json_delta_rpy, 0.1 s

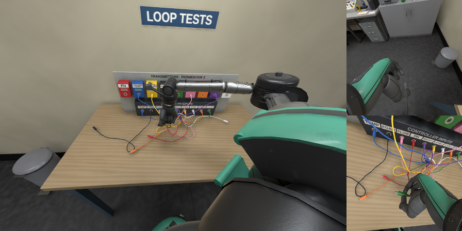R 436 -293 132, -19 54 -82, 38 -73 -57, 1, tips 17 34 107, 19 56 108, 7 45 62, -10 43 55, -22 42 51. L 423 416 176, 37 -26 -89, -25 -95 17, 10, tips 18 -29 106, 18 -65 108, 6 -44 74, -10 -41 66, -22 -39 60. Base. Head -41 37. Camera 99 -57 557, 56 -52 -65, -65 -76 5

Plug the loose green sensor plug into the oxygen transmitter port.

{"right": {"position": {"x": 2.1, "y": -7.2, "z": 1.9}, "rotation": {"roll": -1.6, "pitch": 0.3, "yaw": -3.7}, "grip": 0.00}, "left": {"grip": 0.11}}
